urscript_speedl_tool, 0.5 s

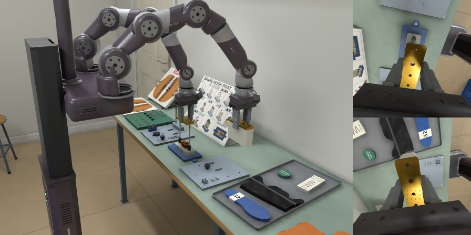R 252 483 1175, 0 100 1, -88 0 -48, 39. L 46 557 1425, 0 100 0, -88 0 -47, 39. Base. Camera 742, 0 36 93, 100 -1 0

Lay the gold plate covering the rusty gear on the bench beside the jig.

speedl(in_tool([0.000, 0.000, 0.000, 0.00, 0.00, 0.00]), a=5) # right
rq_move(254) # right
speedl(in_tool([-0.001, 0.121, 0.030, 0.00, 0.00, 0.00]), a=5) # left
rq_move(254) # left
set_base([0.000, 0.000, 0.000])
